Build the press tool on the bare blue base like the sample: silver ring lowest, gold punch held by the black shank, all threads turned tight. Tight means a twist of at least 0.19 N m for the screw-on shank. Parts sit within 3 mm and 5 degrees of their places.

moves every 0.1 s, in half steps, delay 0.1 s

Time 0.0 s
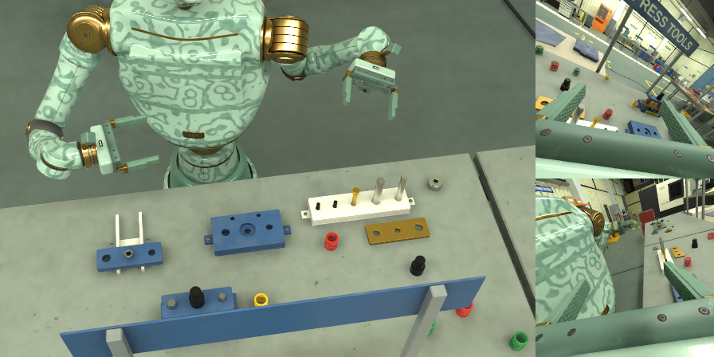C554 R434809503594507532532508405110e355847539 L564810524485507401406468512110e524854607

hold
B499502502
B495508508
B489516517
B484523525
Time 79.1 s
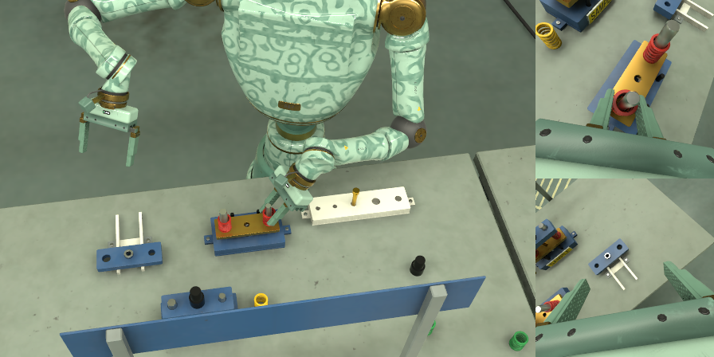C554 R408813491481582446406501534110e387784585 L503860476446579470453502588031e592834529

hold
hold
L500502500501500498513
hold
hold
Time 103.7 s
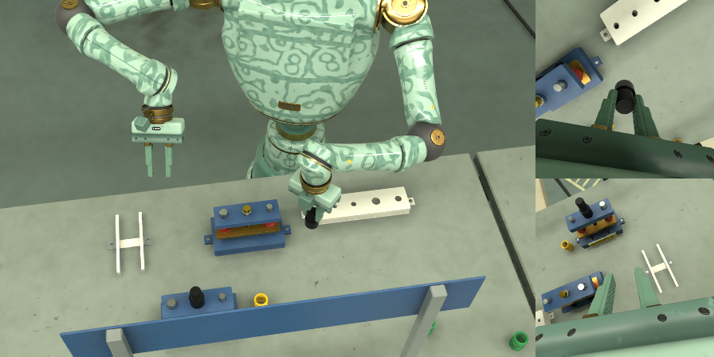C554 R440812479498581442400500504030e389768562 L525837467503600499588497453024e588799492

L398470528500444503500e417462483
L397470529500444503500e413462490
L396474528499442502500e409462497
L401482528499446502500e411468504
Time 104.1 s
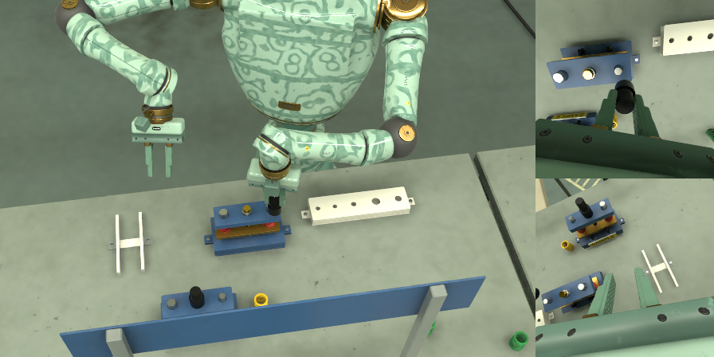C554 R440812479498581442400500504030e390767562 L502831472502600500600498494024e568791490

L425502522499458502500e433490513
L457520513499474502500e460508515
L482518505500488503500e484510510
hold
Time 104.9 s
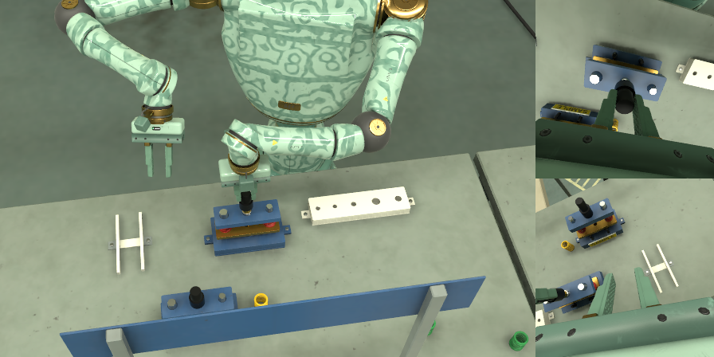C554 R440812479498581442400500504030e390767562 L491834475502600499599498516024e558790492

L503508500
L502518501
L502520501
L502518501
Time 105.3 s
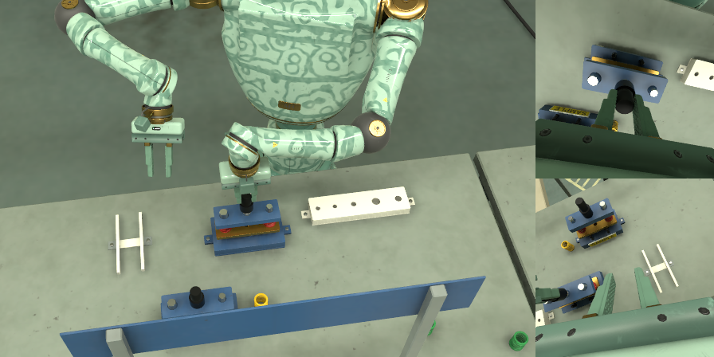C554 R440812479498581442400500504030e390768562 L491837475502600499599498516024e558792493

L500516500
L500514500
L500508503
hold
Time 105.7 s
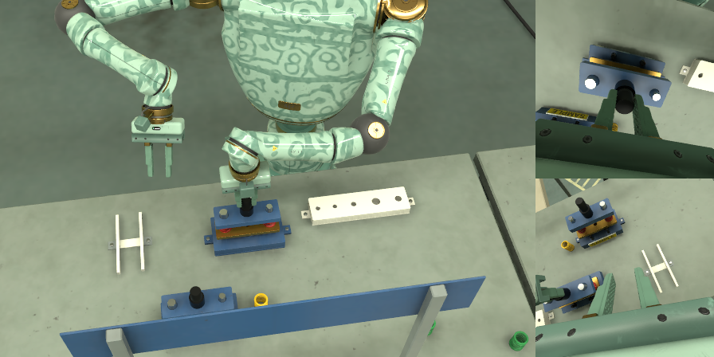C554 R440812479498581442400500504030e390767562 L491840475502600499599498516024e558794494

hold
L500502500503544500500
L500502500503590500500
L500502500500608500500e495522512
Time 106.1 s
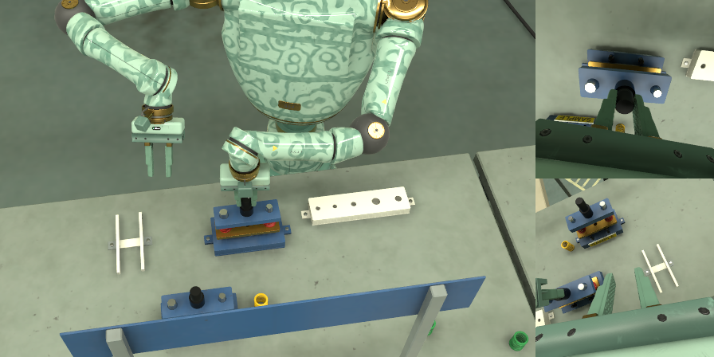C554 R440812479498581442400500504030e390768562 L491840475502600499599498484024e558795494

L502502501500610500500
L501502498501610498500
L501502498501610498500
L500502500500610500500e492518512
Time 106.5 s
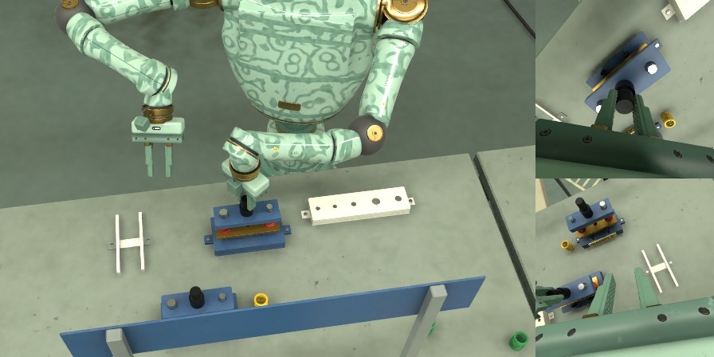C554 R440812479498581442400500504030e389768562 L491840475501600499547499412024e557798496

L500502500498610499500
L501502498500608497500
L501502498501610498500e491516513
L501502498500610500500
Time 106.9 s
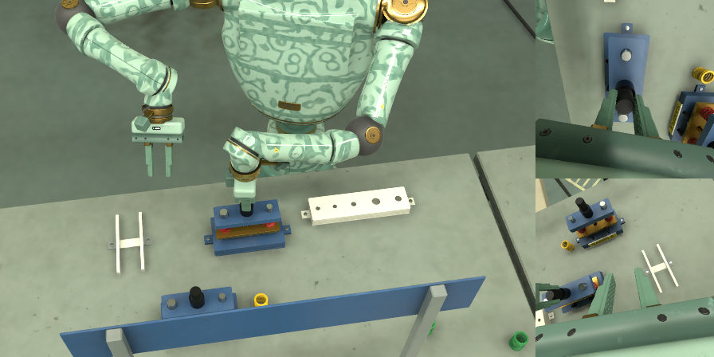C554 R440812479498581442400500504030e389768562 L491840475502600500468500405024e556802498

L498502499498610499500
L498502499498608499500
L500502500500608500500e499502502
L500502500500610500500
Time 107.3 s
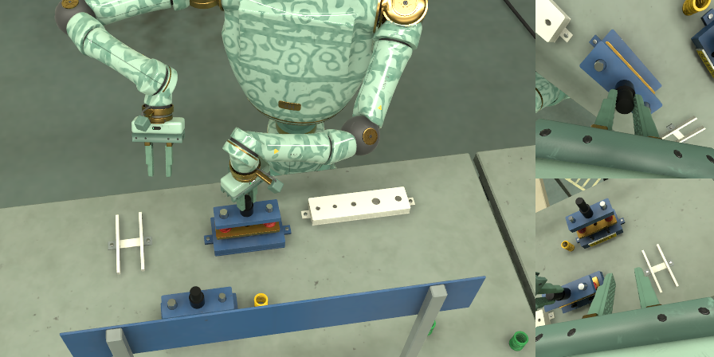C554 R440812479498581442400500504030e389768562 L491840475502600499414501449024e555803500

L500502500498608499500
L500502500498610499500e498498499
L500502500500610500500
L500502500500610500500
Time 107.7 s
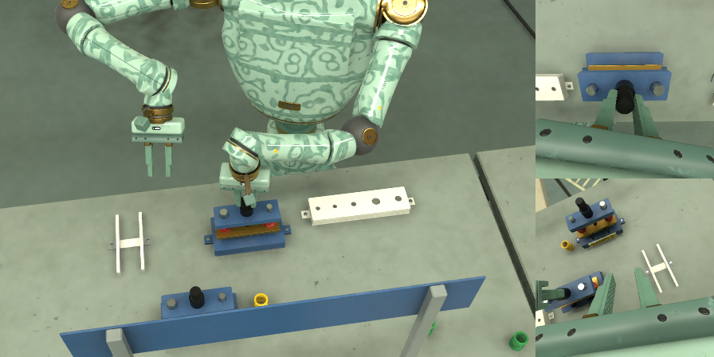C554 R440812479498581442400500504030e389768562 L491840475502600499407502538024e555803500

L499502502498610499500e497500500
L499502502498608499500
L499502502500608500500
L499502502500610500500
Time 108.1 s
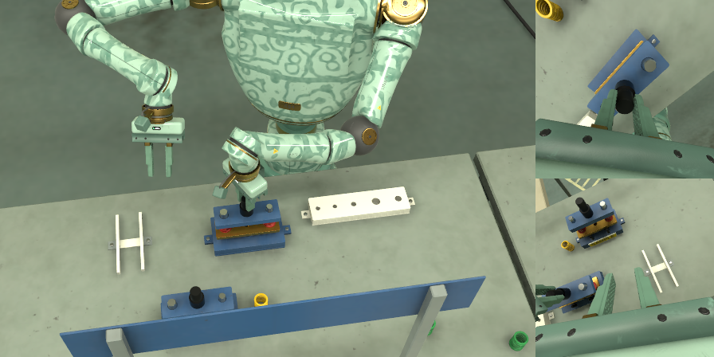C554 R440812479498581442400500504030e389768562 L491840475502600499455501589024e554804500

L499502502500608500500
L500502500500608500500
L500502500500602500500
L500502500498562499500
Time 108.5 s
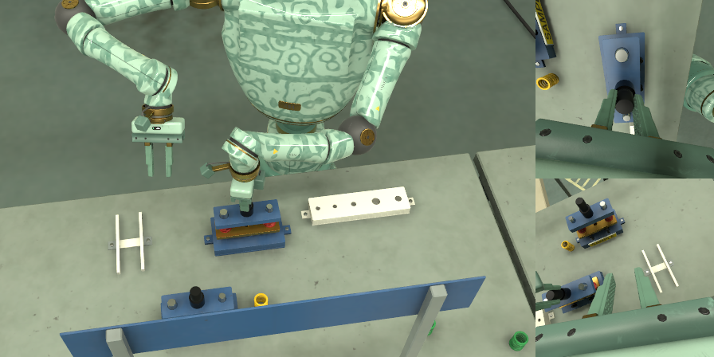C554 R440812479498581442400500504030e389768562 L491841475502600500532500595024e553806502

L500502500498522499500
L500500500500504500500
hold
hold
L500502500500500500513
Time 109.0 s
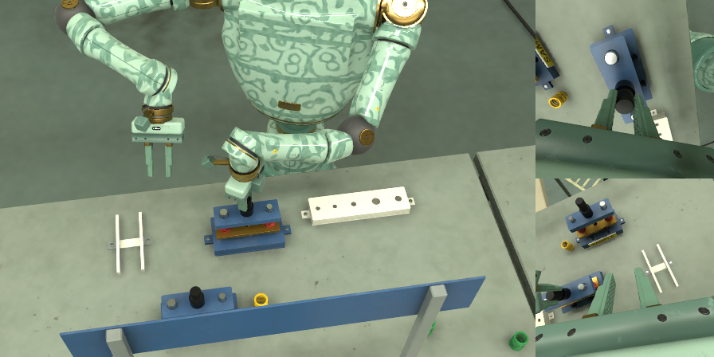C554 R440812479498581442400500504030e389768562 L491841475502600499541500591024e553806502

hold
hold
hold
L502500501500492500500
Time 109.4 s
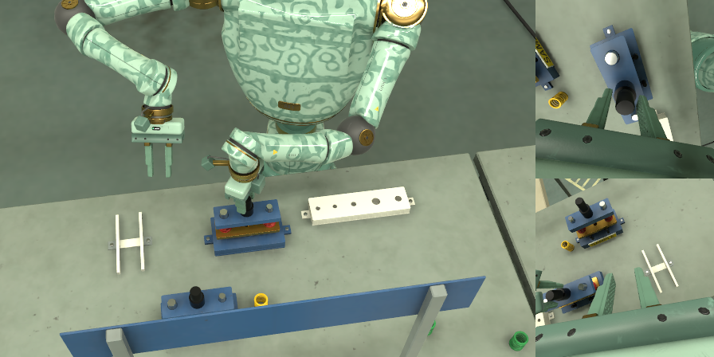C554 R440812479498581442400500504030e389768562 L491841475502600500541500591037e553806502

L502500501500454500500
L500498500498412499500
L500498500498394499500e513478479
L502500501500390500500
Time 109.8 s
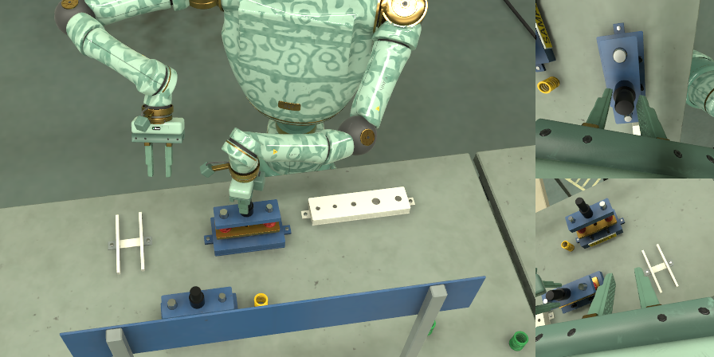C554 R440812479498581442400500504030e389768562 L491841475503600499498501600037e554803500

L502498501499390502500
L503498500499390502500
L502500501500388500500
L502498501500390500500e504488493
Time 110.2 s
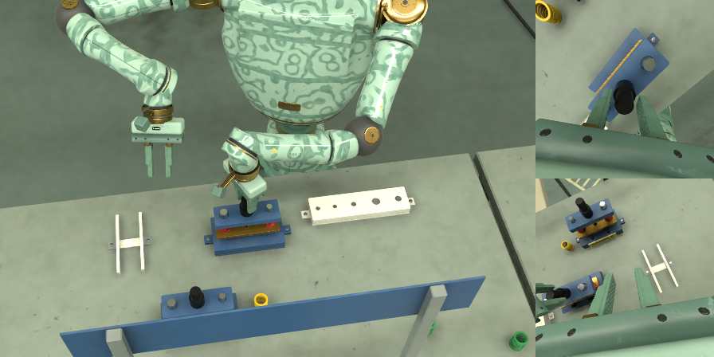C554 R440812479498581442400500504030e389768562 L491841475502600499425502566037e557799496

L500498500500390500500
L500500500500390500500
L502500501500390500500
L502500501499388502500e504490493
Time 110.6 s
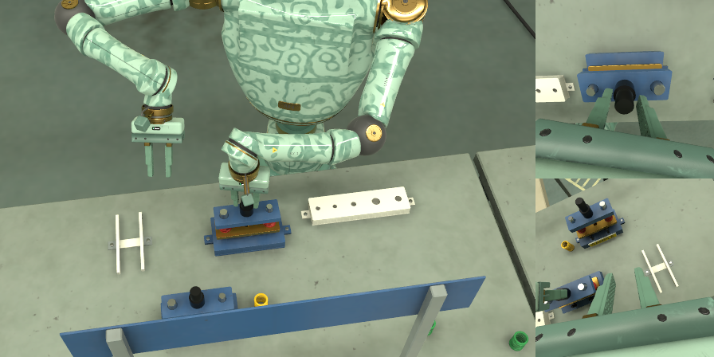C554 R440812479498581442400500504030e389768562 L491841475502600499402502479037e558796495

L500498500499390502500
L500498503500390500500
L502498501500388500500
L500500500500390500500
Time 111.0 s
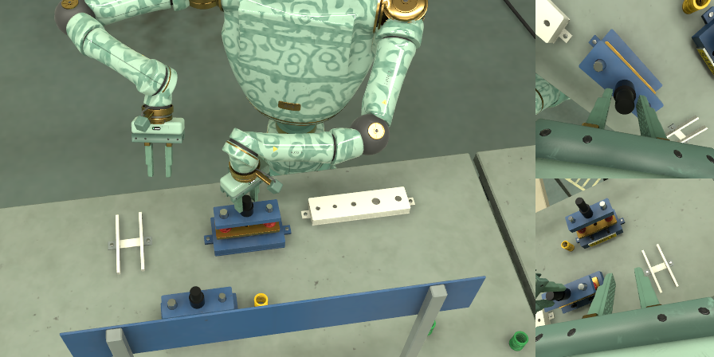C554 R440812479498581442400500504030e389768562 L491841475502600499441500419037e559793493

L500500500500390500500e502486494
L502498501500390500500
L502498501500390500500
L500498500500390500500
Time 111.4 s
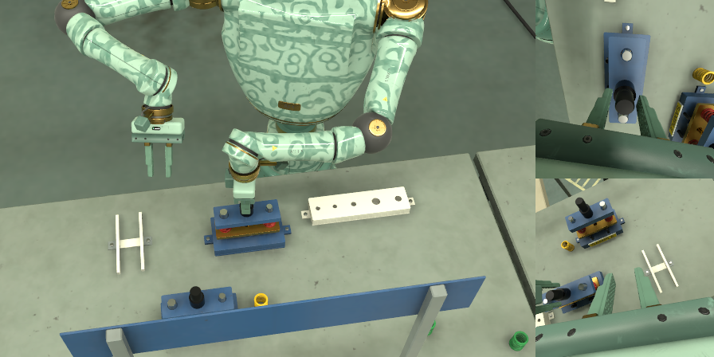C554 R440812479498581442400500504030e389768562 L491841474502600499520499402037e559789491

L500500500500390500500e501486496
L502500501500390500500
L502498501500390500500
L500498500500390500500
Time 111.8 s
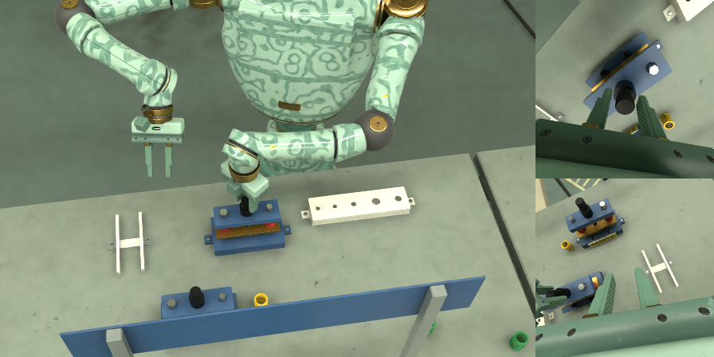C554 R440812479498581442400500504030e389768562 L491840474502600499591498458037e560785490

L500500500500390500500
L502500501500390500500e501486496
L502498501499390502500
L500498500497396500500
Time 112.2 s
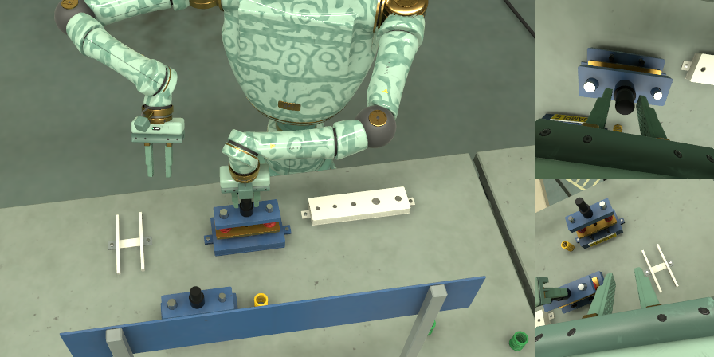C554 R440812479498581442400500504030e390768562 L491840474501600499596499528037e560781489

L499498502500434500500
hold
L502500501
L503500500500500500463
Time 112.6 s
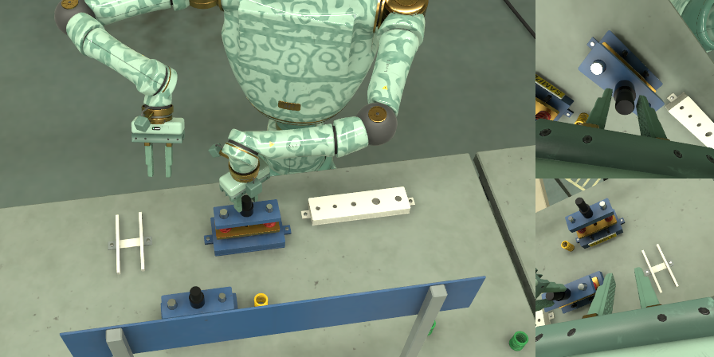C554 R440812479498581442400500504030e390768562 L491840474501600499577500563037e560779488

hold
hold
hold
L500500500500508500500
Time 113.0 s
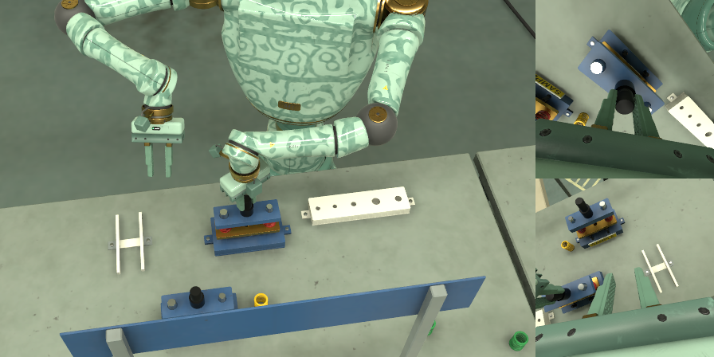C554 R440812479498581442400500504030e389768562 L491840474501600499577500563024e560779488

L500500500500548500500
L502500501500588500500
L502500501500606500500
L500500500500610500500
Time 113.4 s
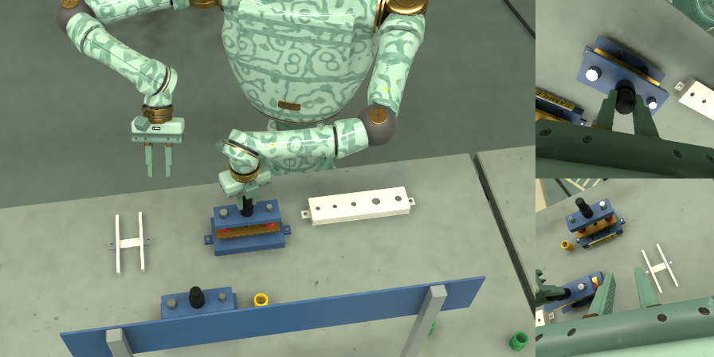C554 R440812479498581442400500504030e389768562 L491840474501600499597499524024e560782489

L500500503500610500500
L500500503500610500500e499526507
L502500501500610500500
L502500501503612500500
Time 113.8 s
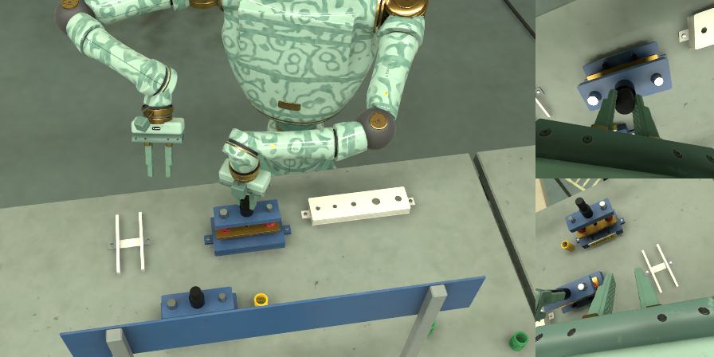C554 R440812479498581442400500504030e389768562 L491841474501600499583498445024e560787490

L502498501501610498500
L500498503500610500500
L502498501500610500500
L502498501501610498500
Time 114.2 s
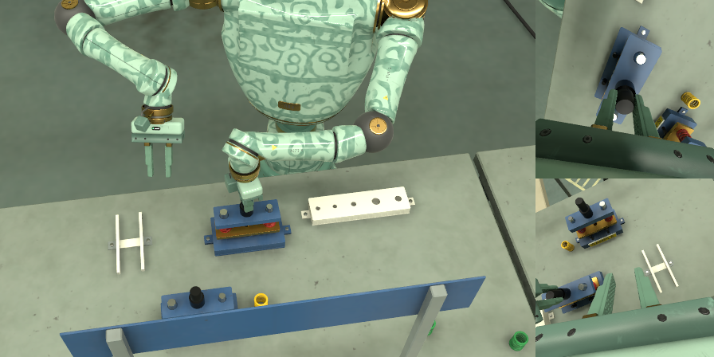C554 R440812479498581442400500504030e389768562 L491841474501600499516499401024e559791492

L502498501501612498500e494522510
L502498501500610500500
L499498502500610500500
L500498500501610498500
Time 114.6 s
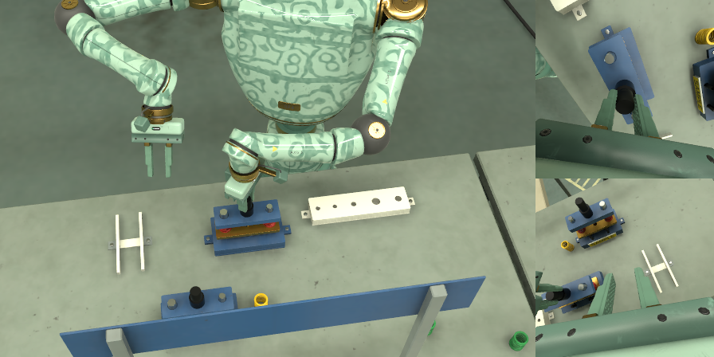C554 R440812479498581442400500504030e389768562 L491841474502600499438500422024e558795494

L502498501500612500500
L502498501501612498500
L500498500501610498500
L502498501501610498500e492516512
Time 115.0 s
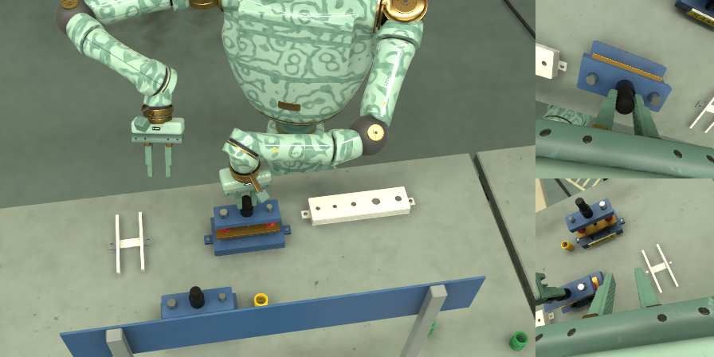C554 R440812479498581442400500504030e389768562 L491841474502600499400502494024e558797495

L500498503500610500500
L500498503500612500500
L499498502501610498500
L499498502501610498500
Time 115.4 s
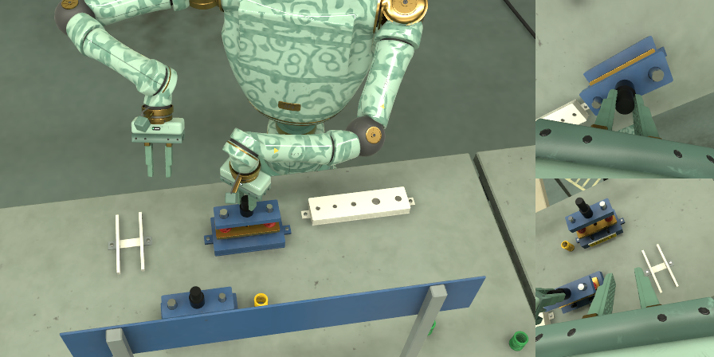C554 R440812479498581442400500504030e389768562 L491841475502600499435502576024e556801497

L502498501501612498500
L502498501500610500500e491516513
L499498502500610500500
L499498502501604498500
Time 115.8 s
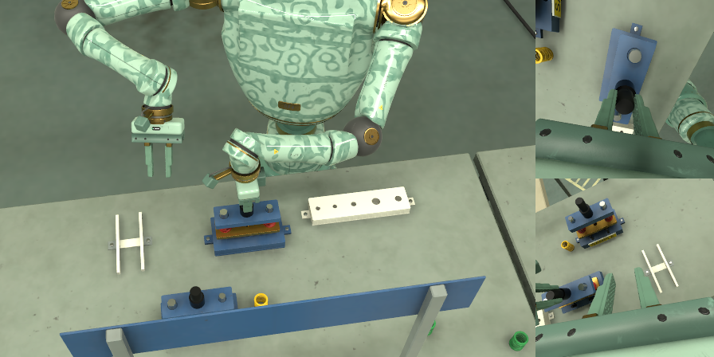C554 R440812479498581442400500504030e389768562 L491841475502600499513501599024e555804500

L499498502500564500500
L500498503500524500500
hold
hold
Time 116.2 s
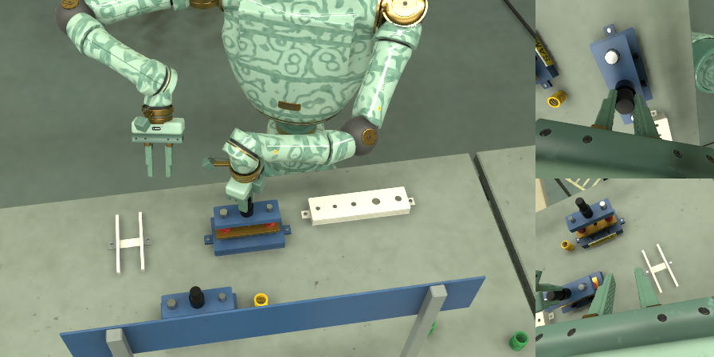C554 R440812479498581442400500504030e389768562 L491841475502600499541500591024e555805501

L499498502501500498513
hold
hold
hold
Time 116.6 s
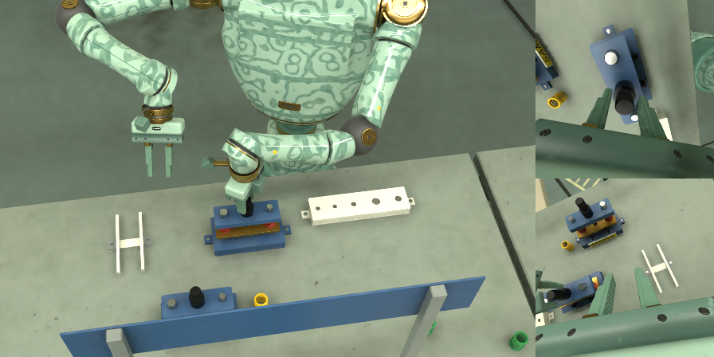C554 R440812479498581442400500504030e389768562 L491841475502600500541499591037e554804500

L503500500500474500500
L503500500500430500500
L500500500500400500500e505492494
L500500500500392500500
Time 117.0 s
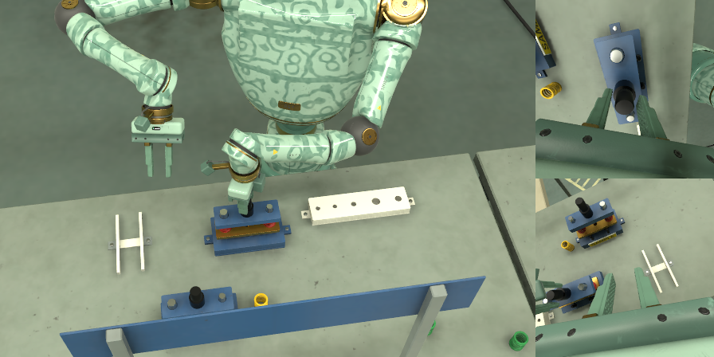C554 R440812479498581442400500504030e389768562 L491841475502600500508500600037e555803499

L502500501498388499500
L502498501498390499500
L500498500499390502500e505492491
L500498500499390502500
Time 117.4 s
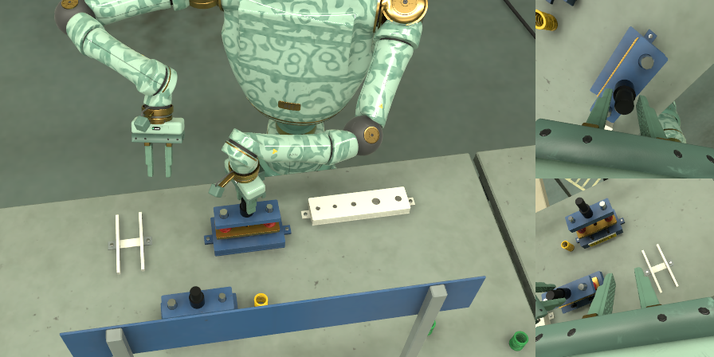C554 R440812479498581442400500504030e389768562 L491841475502600499432502573037e556800497

L502498501500388500500
L502498501500390500500
L500500500500390500500e502488494
L500500500500390500500
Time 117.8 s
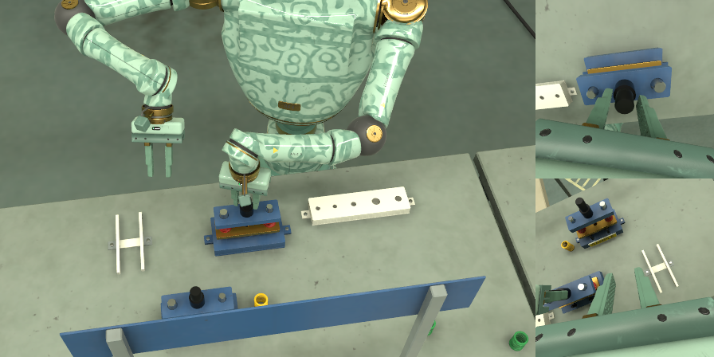C554 R440812479498581442400500504030e389768562 L491841474502600499400502499037e557797495

L500498503500390500500
L502498501500390500500
L502500501500390500500e504488493
L500500500500390500500
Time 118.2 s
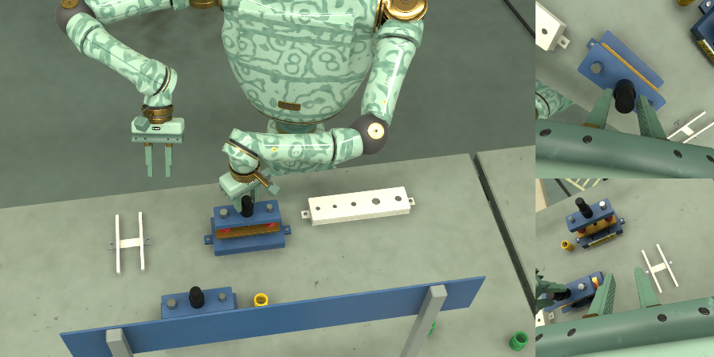C554 R440812479498581442400500504030e389768562 L491841474502600499433500426037e559794493

L500500500500388500500
L500498500500388500500
L502498501500390500500
L502498501500390500500e502488494
